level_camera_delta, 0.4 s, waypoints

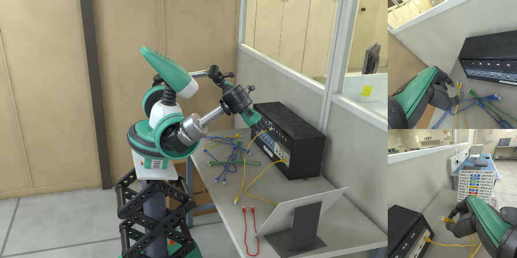R 348 712 1590, 63 76 15, 29 -5 -96, 2, tips 17 34 124, 18 57 125, 7 45 63, -10 43 56, -22 42 51. L 217 720 2009, 18 98 -13, -58 0 -81, 14, tips 15 -26 125, 15 -67 126, 7 -43 74, -10 -40 66, -21 -39 60. Base. Camera 1776, 0 41 91, 100 0 0

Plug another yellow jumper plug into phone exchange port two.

R515595572500500501498t502523491i503477489m500500500r500500500l501499501 L501501500500500500501t501500500i500500500m500500499r500500500l500500499 B500500500
